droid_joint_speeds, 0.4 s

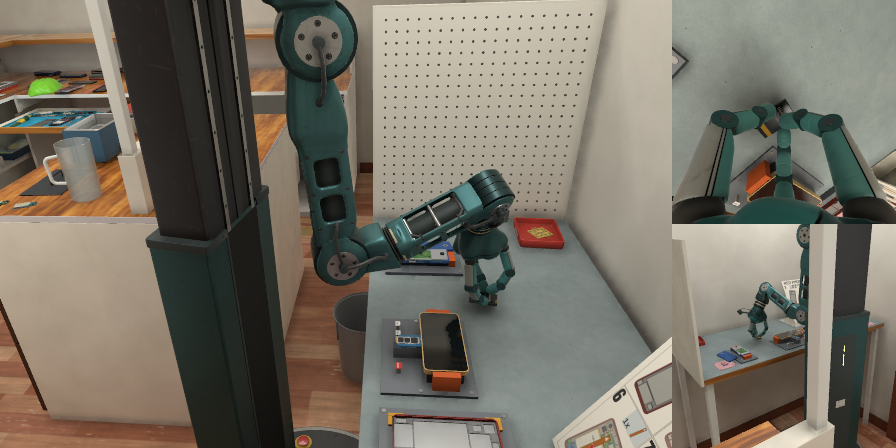R joints -24 -2 118 35 -105 90, 354 174 44, 26 1 -97, 51 -85 13, 15, tips 0 -20 153, 2 1 144, -21 12 153. Torso joints 701. Base. Camera 316 -682 629, -27 84 -47, 96 28 -4

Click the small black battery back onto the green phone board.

[-0.65, -0.07, 0.27, -0.12, 0.08, 0.50, 1.00, 0.000, 0.000, 0.000, 0.000, 0.000, 0.000, 0.000, 0.000, 0.000, 0.000, 0.000, 0.000, 0.000]
